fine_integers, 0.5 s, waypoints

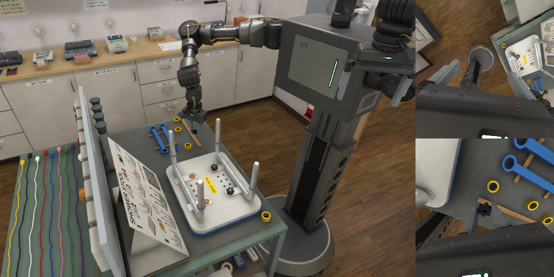R 418 -368 111, 0 -1 -100, 48 -88 1, 30. L 302 280 557, 0 0 -100, 64 -76 0, 110. Base. Camera 937 553 876, -43 -67 -61, -84 54 -1
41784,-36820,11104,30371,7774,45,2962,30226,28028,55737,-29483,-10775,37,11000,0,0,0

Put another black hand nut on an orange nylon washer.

52009,-19499,14670,27472,15199,71,40,30179,28053,55737,-29493,-10777,40,11000,-4,-1,-2
